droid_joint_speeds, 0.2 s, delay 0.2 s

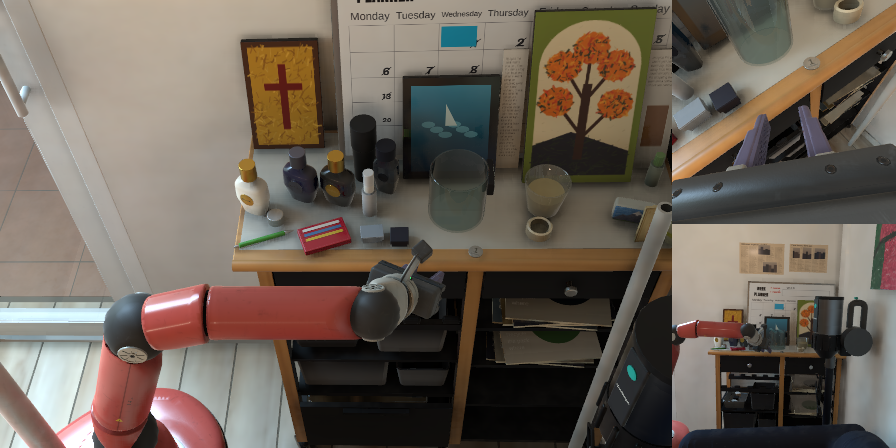R joints 41 12 -3 80 52 67 -74, 569 -259 872, 77 25 -59, 31 -95 0, 35. Torso joints 177. Camera -19 -780 1969, 39 50 -77, 74 -67 -6

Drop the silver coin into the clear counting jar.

[-0.16, 0.37, 0.02, -0.52, -0.05, -0.23, 0.30, 0.68, 0.000]
